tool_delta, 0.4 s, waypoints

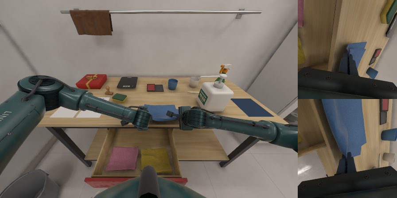R 174 439 386, -1 75 67, -1 -67 75, 3. L -29 441 386, -1 74 67, 0 -67 74, 3. Base. Head 0 38. Camera 1222, 0 62 79, 100 0 0

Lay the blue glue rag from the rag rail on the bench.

R500486496500500500502 L500485496500500500502 B500500500
